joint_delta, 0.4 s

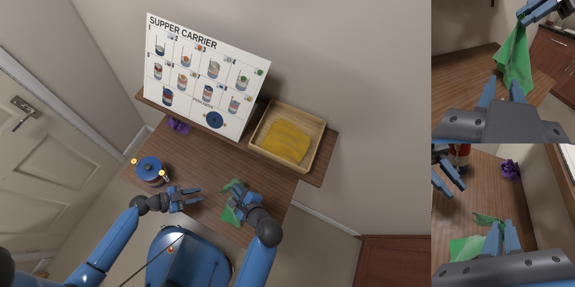R joints -6 -9 119 34 -76 86, 471 -57 263, 45 59 -67, 83 0 55, 11. L joints 3 -25 100 79 -49 -94, 397 65 176, 63 -71 -30, -75 -66 0, 28. Torso joints 841. Base. Camera 293 -51 1037, 36 17 -92, 47 -88 2

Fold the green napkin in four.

R536515509535451492496 L489503525476489536500 B500500500
